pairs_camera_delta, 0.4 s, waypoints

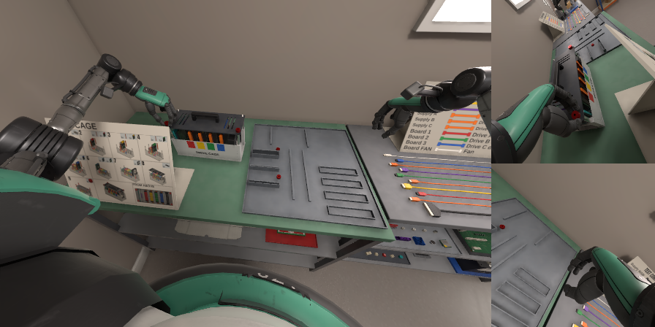R 436 -107 523, 2 65 76, 2 -76 65, 28, tips 15 25 124, 24 68 125, 7 68 125, -10 40 66, -21 39 60. L -310 -164 645, 1 64 77, -99 10 -8, 13, tips 15 -31 125, 24 -58 125, 7 -59 125, -10 -40 59, -22 -40 53. Base. Head 17 49. Camera 571, -1 -64 -77

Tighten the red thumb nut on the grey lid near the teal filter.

R: position x=-1 y=+0 z=-1 thumb thumb_x=+0 thumb_y=+0 thumb_z=+0 index index_x=+0 index_y=-1 index_z=+0 middle middle_x=+0 middle_y=+0 middle_z=+0 ring ring_x=+0 ring_y=+0 ring_z=+0 little little_x=+0 little_y=+0 little_z=+0 | L: position x=-1 y=-1 z=-2 rotation rx=-0.3 ry=-20.0 rz=-23.0 grip=+13 thumb thumb_x=+0 thumb_y=+4 thumb_z=-1 index index_x=+0 index_y=-10 index_z=+0 middle middle_x=+0 middle_y=-7 middle_z=+0 ring ring_x=+0 ring_y=+0 ring_z=+2 little little_x=+1 little_y=+0 little_z=+3 | base forward=+0 left=+0 turn_left=+0.0 | head pan=+0.0 tilt=-0.1
